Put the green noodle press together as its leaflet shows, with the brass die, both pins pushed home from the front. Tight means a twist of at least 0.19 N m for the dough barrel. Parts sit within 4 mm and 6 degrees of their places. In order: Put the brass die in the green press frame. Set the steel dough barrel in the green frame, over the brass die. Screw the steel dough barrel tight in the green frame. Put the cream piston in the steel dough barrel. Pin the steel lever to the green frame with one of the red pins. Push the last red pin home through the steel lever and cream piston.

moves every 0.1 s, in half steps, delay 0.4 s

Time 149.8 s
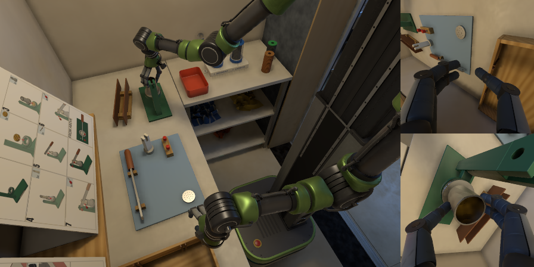C553 R434708492476593472442463428052t500462645i512532647m488532647e514637456 L494701315463580546522556420028t500523645i512478647m488478647e595656324

R512496495497556501500
R512496495499556502500
R510496494499556502500
R510496494498554499500
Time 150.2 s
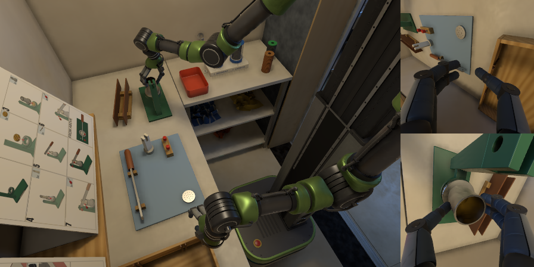C553 R434708492469593480423463448052t500463645i512532647m488532647e515638455 L494701315463580546522556420028t500523645i512478647m488478647e595656324

R510496494498554499500
R510496494497550501500
R510496494497544501500
R510496494499532502500
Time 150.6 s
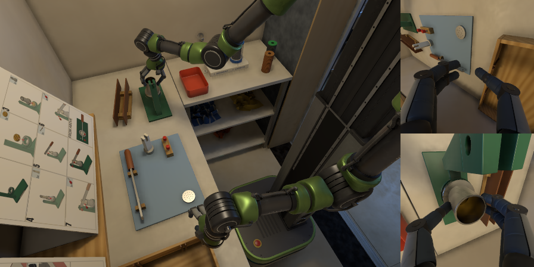C553 R434708492464593491411463474052t500464645i512533647m488533647e516640454 L494701315463580546522556420028t500523645i512478647m488478647e595656324

Rt500517497i500481496m500480495
hold
R509494496497504501500
hold
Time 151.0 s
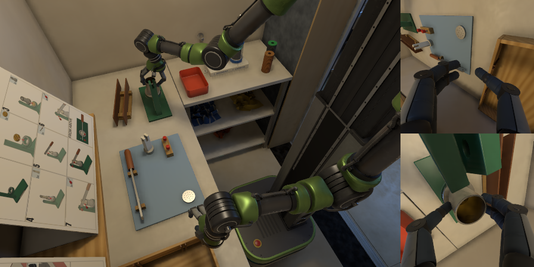C553 R434708492463593500407463498052t500464645i512533647m488533647e517640454 L494701315463580546522556420028t500523645i512478647m488478647e595656324

hold
R505496498500500500500
hold
hold
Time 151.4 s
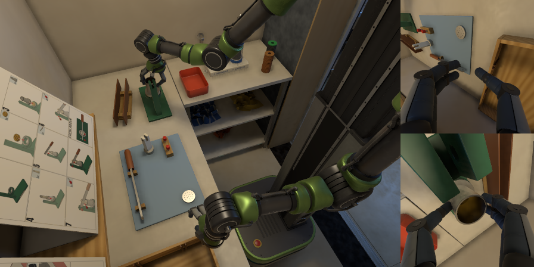C553 R434708492463593502407463504052t500464645i512533647m488534647e517640453 L494701315463580546522556420028t500523645i512478647m488478647e595656324

R505496498
Rt500514497i500484496m500483496
R508496497499498502500t500506499i500493499m500493499
R509496496499496502500t500499500i500501500m500501500
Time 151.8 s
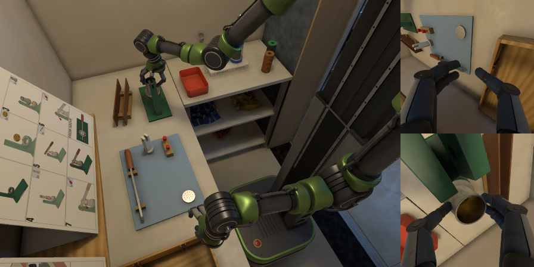C553 R434708492463593503407463504052t500464645i512533647m488533647e516640454 L494701315463580546522556420028t500523645i512478647m488478647e595656324

R511496496499482502500t500498500i500502500m500502500
R508496497497466501500t500497500i500502500m500502500
R504496500497434501500t500495500i500502500m500502500
R502496501497402501500t500497500i500503499m500503499
R500496504499374502500i500503499
